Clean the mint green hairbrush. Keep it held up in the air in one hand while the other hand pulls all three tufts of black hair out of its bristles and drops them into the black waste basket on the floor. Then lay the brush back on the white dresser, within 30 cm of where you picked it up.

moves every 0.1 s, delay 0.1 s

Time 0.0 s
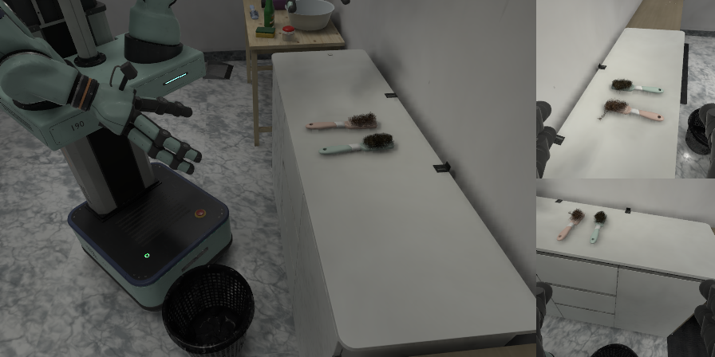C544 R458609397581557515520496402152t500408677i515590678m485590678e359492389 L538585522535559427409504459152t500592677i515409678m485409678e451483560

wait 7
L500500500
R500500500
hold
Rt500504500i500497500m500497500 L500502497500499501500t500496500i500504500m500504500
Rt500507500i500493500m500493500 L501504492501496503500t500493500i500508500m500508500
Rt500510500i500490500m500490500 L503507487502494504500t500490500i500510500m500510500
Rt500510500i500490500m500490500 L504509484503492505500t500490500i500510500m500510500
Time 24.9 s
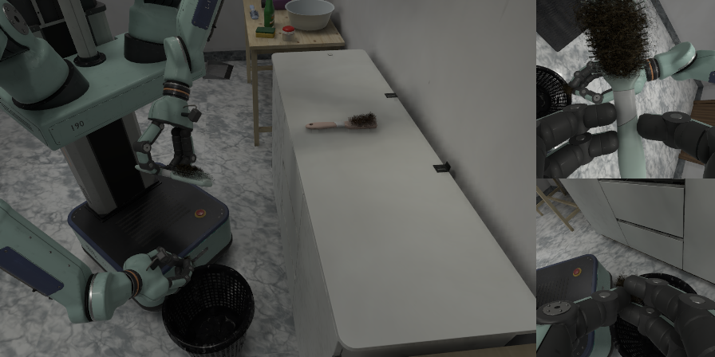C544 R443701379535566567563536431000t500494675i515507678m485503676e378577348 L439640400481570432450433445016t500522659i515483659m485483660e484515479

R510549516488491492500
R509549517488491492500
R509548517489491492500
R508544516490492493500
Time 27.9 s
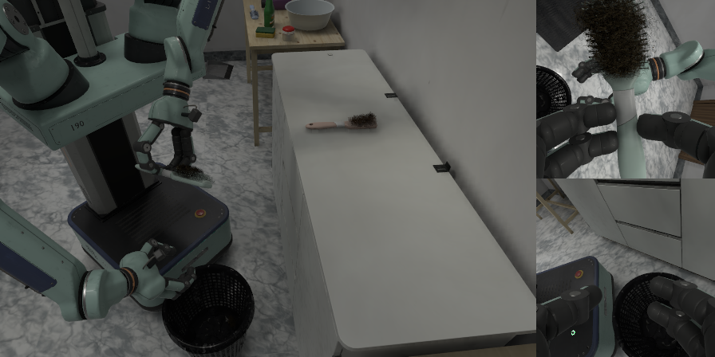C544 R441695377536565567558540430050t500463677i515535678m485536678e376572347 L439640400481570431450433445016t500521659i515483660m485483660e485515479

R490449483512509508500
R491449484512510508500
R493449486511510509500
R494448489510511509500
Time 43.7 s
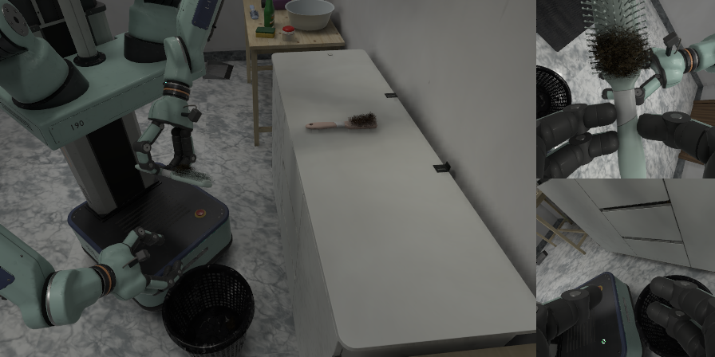C544 R438676371538559571545556430050t500463677i515536678m485535678e367564346 L439640400481570432450433445016t500522659i515483659m485483659e485515478

R493448489509510509500
R496447495507511510500
R497446499505513510500
R501446506502513511500
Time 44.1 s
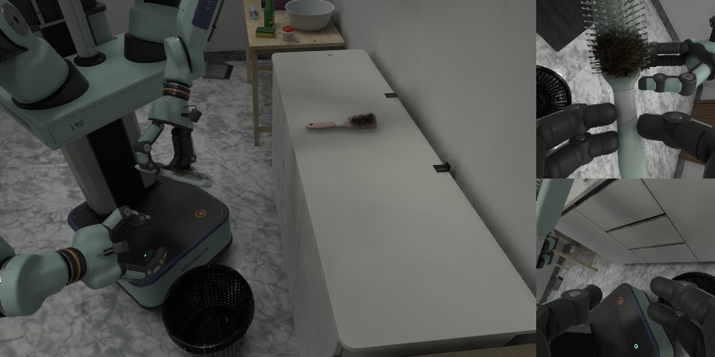C544 R436654367542556571524569432050t500463677i515536678m485535678e362547349 L439640400481570432450433445016t500522659i515483659m485483659e485515478

R503446511500513511500
R506448516498513512500
R507450518496513512500
R508452520495513512500
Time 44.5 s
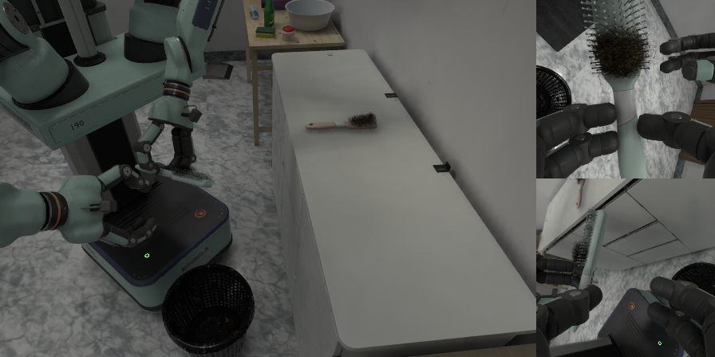C544 R437632372545564562499570428050t500463677i515536678m485535678e360522360 L439640400481570432450433445016t500522659i515483659m485483659e485515478

R509455522495512511500
R512468523494511511500
R515484525492509510500
R518506525490506509500
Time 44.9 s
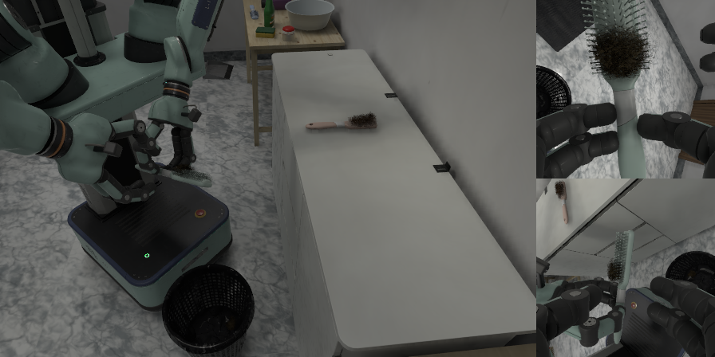C544 R442616381543577547475561425050t500463677i515536678m485535678e359500378 L439640400481570432450433445016t500522659i515483659m485483659e485515478

R519521524489504507500
R517526519489503506500
R514524516490502505500t500502500i500498500m500498500
R511520513491502505500t500501500i500499500m500499500
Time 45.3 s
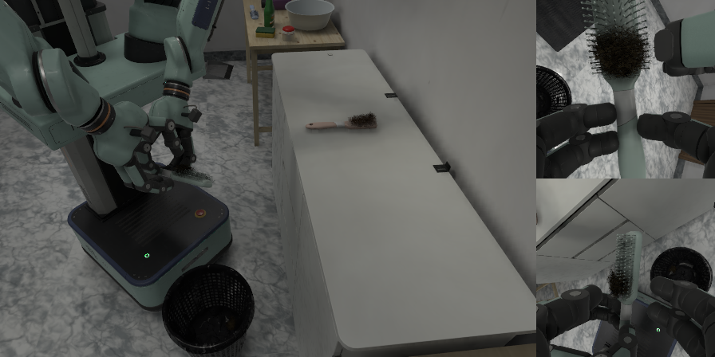C544 R449624389537587533465546418050t500463677i515536678m485535678e368496385 L439640400481570432450433445016t500522659i515483659m485483659e484515478

R509518510492502504500t500505499i500497499m500496499
R508515508493501503500t500502500i500499500m500499500
R507513507494501503500t500504500i500496500m500496500
R504507504t500503500m500496500
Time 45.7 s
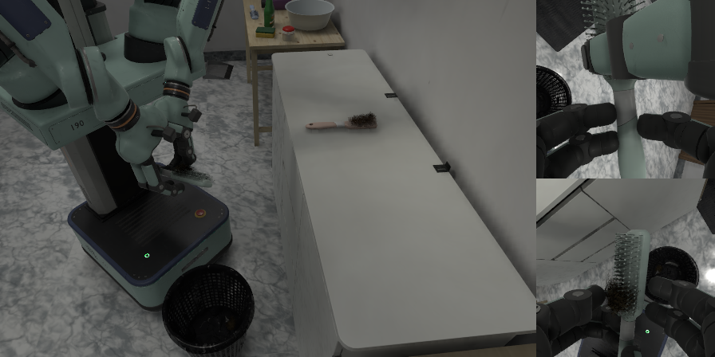C544 R453632393533592522461535415044t500467676i515534678m485533678e378496389 L439640400481570432450433445016t500522659i515483659m485483659e484515478

R501503502t500503500i500496500m500496500
Rt500505499i500497500m500497500
Rt500511497i500492498m500493498
Rt500499500i500501500m500501500
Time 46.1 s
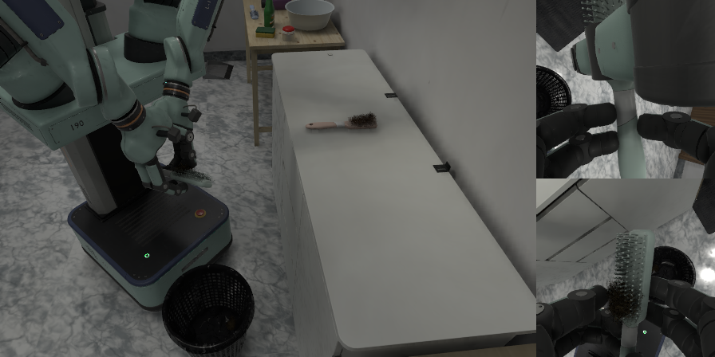C544 R453633394532592520460533415035t500471676i515529678m485528678e382496391 L439640400481570432450433445016t500522659i515483659m485483659e484515478

Ri500501501m500501501
Rt500495502
Rt500500501
Rt500505500i500496500m500496500
Rt500509500i500492500m500492500
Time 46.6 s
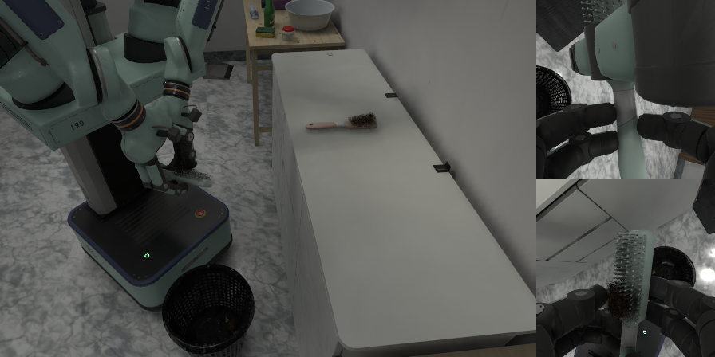C544 R453633394532592520460533414037t500469677i515529678m485529678e382496391 L439640400481570432450433445016t500522659i515483659m485483660e485515478

Rt500506500i500494500m500494500
Rt500506500i500500499m500500499
Rt500507498i500495498m500494498
Rt500513495i500489497m500489497
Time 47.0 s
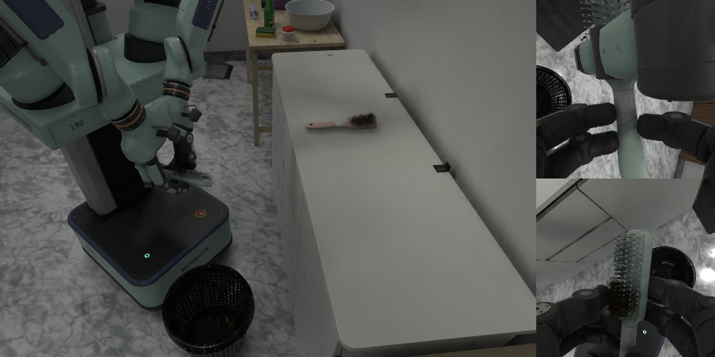C544 R453633394532592520460533414030t500474678i515526679m485526679e382496391 L439640400481570431450433445016t500522659i515483659m485483660e485515479

Rt500519492i500483495m500483495
Rt500521491i500482494m500482494
R500499499502500499500i500483495
R499499498506499497500 Li500509496m500512494
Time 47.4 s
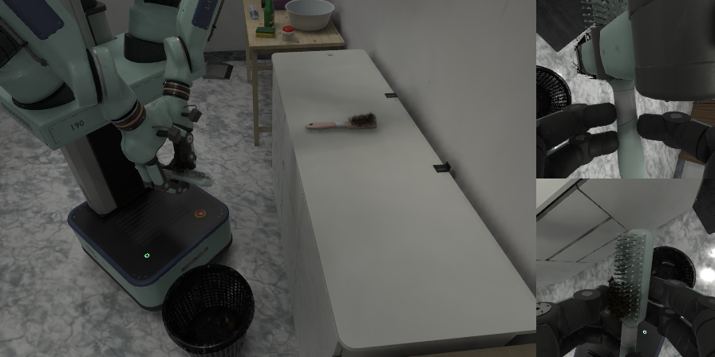C544 R453633394532592521460533414027t500475677i515525678m485525678e382496391 L439640400481570431450433445016t500522659i515483659m485483660e485515479

R498499497509498495500
R497499496512497494500
R498498496513497493500m500484495e480519471
R498498496514497492500e481522471
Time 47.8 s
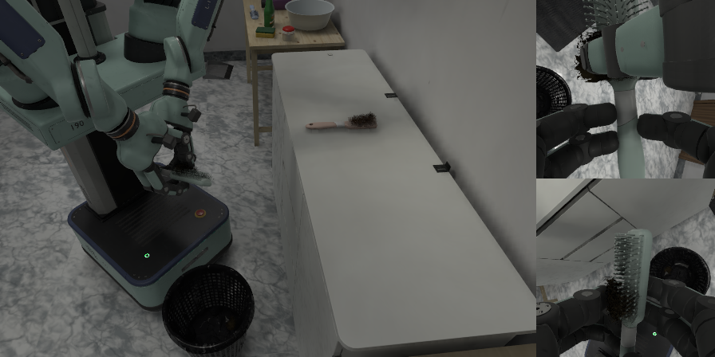C544 R453633393537588532464545418026t500475677i515524678m485524678e376501382 L439640400481570432449433445016t500522659i515483659m485483660e484514478

R497499496515497491500e481525470
R497499495516497491500e482528469
R497499494516496491500
R497499494516496491500
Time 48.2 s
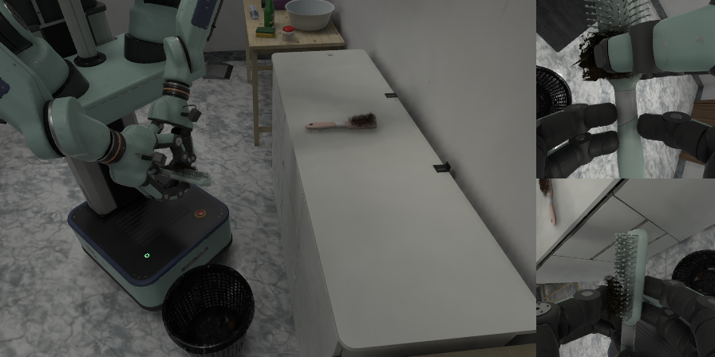C544 R452632392544576548472562426025t500476677i515523678m485523678e369510370 L439640400482571432449434445016t500522659i515484659m485483660e484514479

R497500495516497491500
R497501495515497492500
R497501494514497492500 Lt500485491i500508497
R497501494514497492500
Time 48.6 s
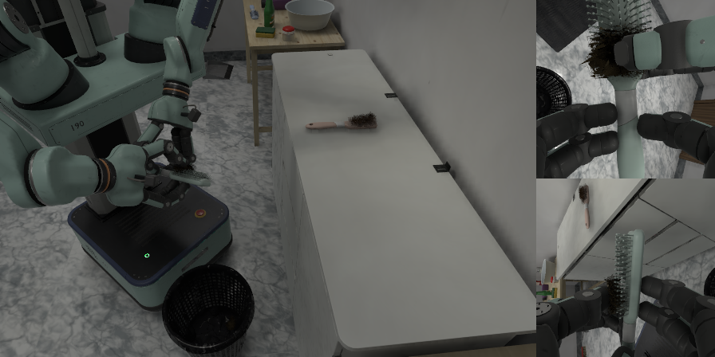C544 R451632391549556567486581443025t500477676i515523678m485524678e364523360 L439640400482571432449434445016t500522659i515484659m485483660e484514478

R498501495513497493500
R498501496511497494500
R498501496509498494500
R498501496508498495500
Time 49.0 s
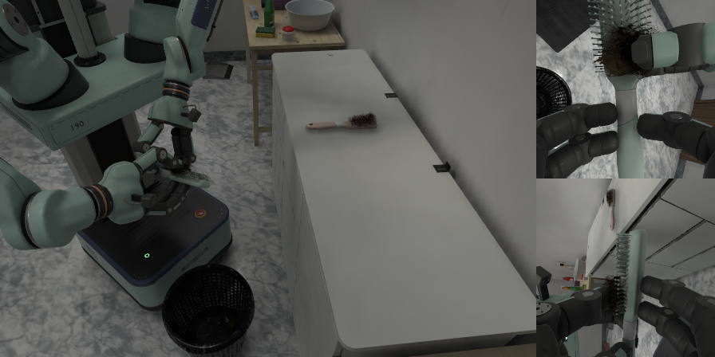C544 R450632389551538577496591458024t500477676i515524678m485523678e362536353 L439640400482571432449434445016t500522659i515484659m485483660e484514478

R498501496509498495500
R498501496509498495500
R498501495508498495500t500516495i500487496m500487496
R498500496507498496500t500511496i500490497m500491497
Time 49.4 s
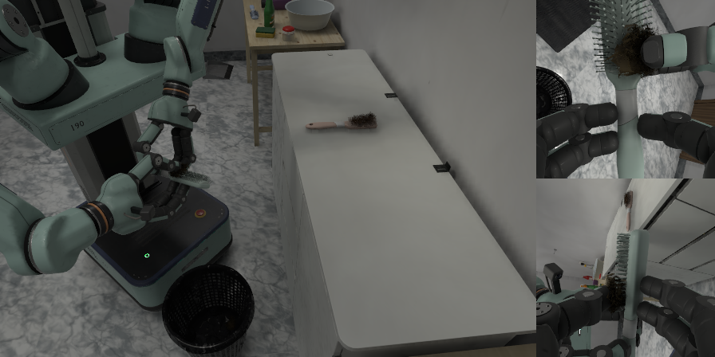C544 R450632388551525582504595469022t500478676i515523678m485522678e361546349 L439640400482571432449434445016t500522659i515484659m485483659e484514478

R499501498506499497500t500504499i500496499m500496499
R499501499504499498500t500496502i500502501m500501501
R499501499
R500502499502500499500i500501501
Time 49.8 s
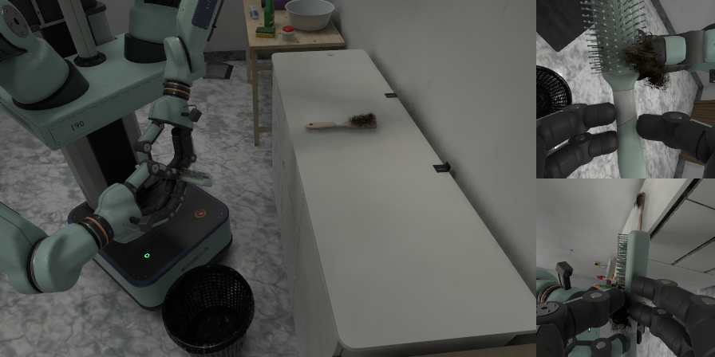C544 R449632387551516585509597477006t500487673i515515676m485515676e360553347 L439640400482570432450433445016t500521658i515483660m485483660e484514479

R500502499502500499500
R500501499502500499500t500501500m500499500
Ri500499500
Rt500497502i500501501m500502501
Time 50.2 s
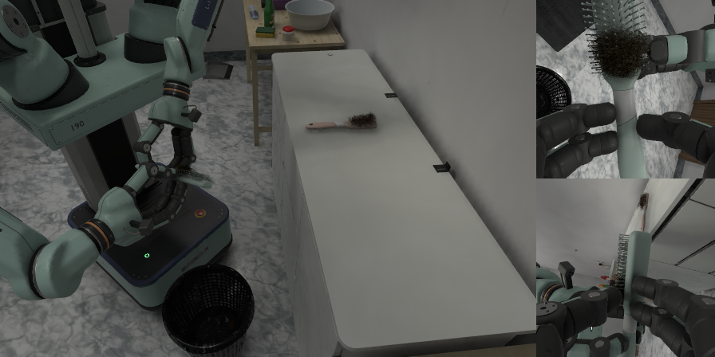C544 R449633386551513585510597479009t500485674i515516677m485516677e360556347 L439640400481570432450433445016t500521658i515483660m485483660e484515479

Rt500500502i500498501m500499501
Rt500501502i500497501m500498501
Rt500503501m500497501
R499501499502499499500t500505500i500495500m500496500
R499503498503499498500t500505500i500495500m500496500
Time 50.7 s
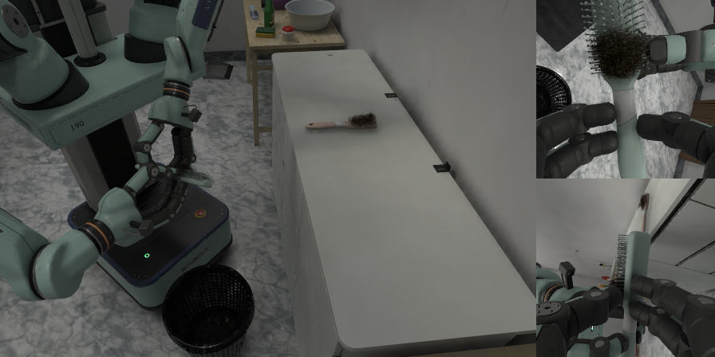C544 R449633386551513585510597480007t500485677i515515678m485515678e360556346 L439640400481570431450433445016t500521658i515483660m485483660e484515479

R500503498503499499500t500505500i500495500m500495500
R500501499503499499500t500501499i500500499m500496500 Lt500486492i500510495m500512494
R500501500503499498500t500503499i500498499m500499500
R500502499504500497500t500510495i500493497m500494497
